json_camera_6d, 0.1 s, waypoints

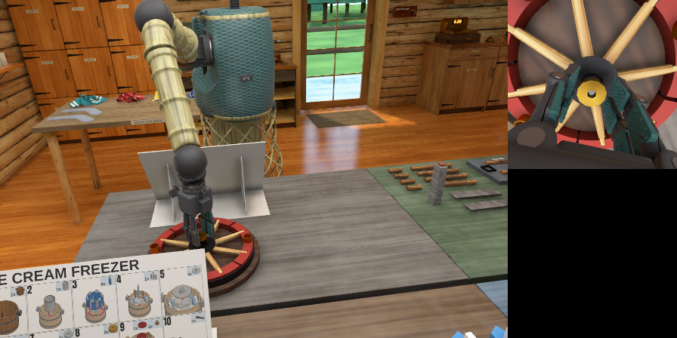R -155 188 1042, 5 90 43, 68 -35 65, 44. Base. Camera 696, -5 -90 -43
{"arm": {"position": [-0.155, 0.188, 1.042], "rotation": [-0.736, -0.260, 0.626, 0.676, -0.346, 0.651], "gripper": 0.044}, "base": [0.000, 0.000, 0.000]}

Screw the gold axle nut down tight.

{"arm": {"position": [-0.154, 0.187, 1.042], "rotation": [-0.963, -0.073, 0.259, 0.265, -0.426, 0.865], "gripper": 0.044}, "base": [0.000, 0.000, 0.000]}
